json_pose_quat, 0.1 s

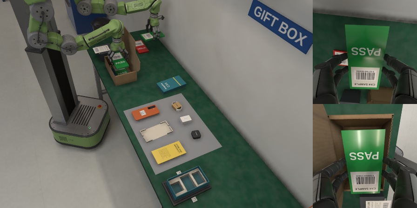R 404 14 122, 0 0 -100, -81 -59 0, 81, tips 18 -50 147, 18 48 147, -18 48 147, -18 -49 146. L 576 355 149, -3 1 -100, 65 -76 -3, 81, tips 18 51 147, 18 -47 147, -18 -47 147, -18 50 147. Base. Camera 851 -1277 1133, -8 68 -73, 98 18 5
{"right": {"position": [0.404, 0.014, 0.122], "rotation": [0.001, 0.892, -0.451, 0.000], "gripper": 0.081, "thumb": [0.018, -0.050, 0.147], "index": [0.018, 0.048, 0.147], "middle": [-0.018, 0.048, 0.147], "ring": [-0.018, -0.049, 0.146]}, "left": {"position": [0.576, 0.355, 0.149], "rotation": [0.011, -0.938, -0.345, 0.011], "gripper": 0.081, "thumb": [0.018, 0.051, 0.147], "index": [0.018, -0.047, 0.147], "middle": [-0.018, -0.047, 0.147], "ring": [-0.018, 0.050, 0.147]}, "base": [0.000, 0.000, 0.000]}

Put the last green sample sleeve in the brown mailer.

{"right": {"position": [0.407, 0.016, 0.109], "gripper": 0.067, "thumb": [0.018, -0.044, 0.147], "index": [0.018, 0.032, 0.146], "middle": [-0.018, 0.033, 0.146], "ring": [-0.018, -0.030, 0.145]}, "left": {"position": [0.576, 0.355, 0.150], "gripper": 0.067, "thumb": [0.018, 0.045, 0.147], "index": [0.018, -0.032, 0.146], "middle": [-0.018, -0.032, 0.146], "ring": [-0.018, 0.030, 0.146]}}
